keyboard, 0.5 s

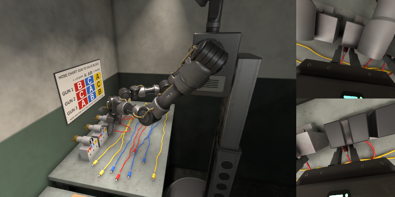R -231 607 1056, -26 96 6, 24 0 97, 24. L -262 606 904, -20 98 4, 19 0 98, 24. Base. Camera 1512, -1 39 92, 100 2 0

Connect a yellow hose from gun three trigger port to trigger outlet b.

R> d56 r19 w83 i1 e29 L> d15 r18 s99 k1 q25 j2
